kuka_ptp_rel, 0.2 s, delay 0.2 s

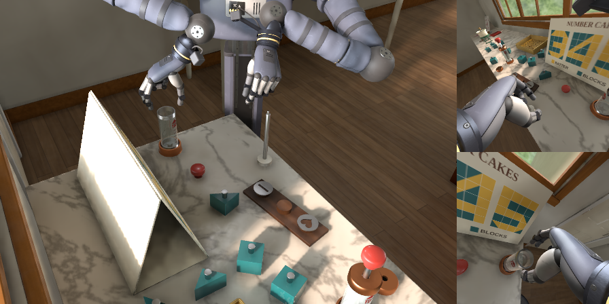R joints 110 33 -117 119 84 -103 159, 447 -203 166, 0 0 -100, 23 -97 0, 64, tips 15 7 124, 24 86 126, 6 87 125, -10 40 66, -22 39 60. L joints 62 28 -68 135 32 -105 105, 434 19 187, 11 -35 -93, -97 -23 -3, 13, tips 15 -26 123, 16 -64 124, 6 -43 73, -10 -40 65, -21 -39 59. Torso joints 739. Base. Camera 1362 24 787, -76 -5 -65, -6 100 0

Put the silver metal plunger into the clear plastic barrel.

R: PTP_REL {A1 0.06, A2 -0.03, A3 0.05, A4 -0.01, A5 0.09, A6 -0.06, A7 -0.01}
R: GRIP(64.9)
L: PTP_REL {A1 7.19, A2 2.41, A3 -2.39, A4 -4.31, A5 7.12, A6 2.24, A7 -7.11}
L: GRIP(18.1)
